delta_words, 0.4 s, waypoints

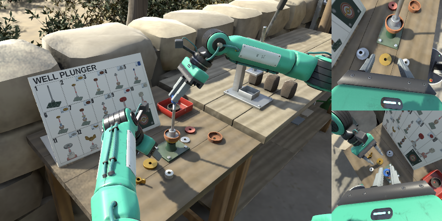R 50 428 758, -54 83 -16, -28 1 96, 20. L -25 587 668, 35 82 45, 79 0 -61, 68. Camera 654, 3 54 84, 100 -5 0

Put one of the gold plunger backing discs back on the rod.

R down 20 tipaway 0 close 9 L right 4 down 36 away 6 tipaway 0
